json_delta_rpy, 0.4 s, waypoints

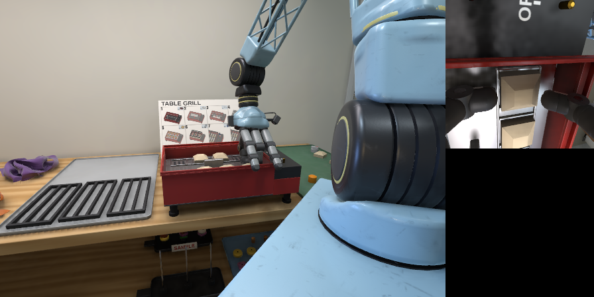R 394 -219 113, -21 20 -96, -73 62 29, 46, tips 0 -36 158, 30 121 161, 0 34 160, -30 121 160. Base. Camera 66 360 372, 57 -76 -30, -80 -60 0

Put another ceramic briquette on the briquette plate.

{"arm": {"position": {"x": 0.0, "y": -1.7, "z": 18.6}, "grip": 0.33, "thumb": {"thumb_x": 0.0, "thumb_y": -2.0, "thumb_z": 2.0}, "index": {"index_x": 0.0, "index_y": 4.7, "index_z": -4.6}, "middle": {"middle_x": 0.0, "middle_y": 2.5, "middle_z": 2.5}, "ring": {"ring_x": 0.0, "ring_y": 2.6, "ring_z": -2.0}}}
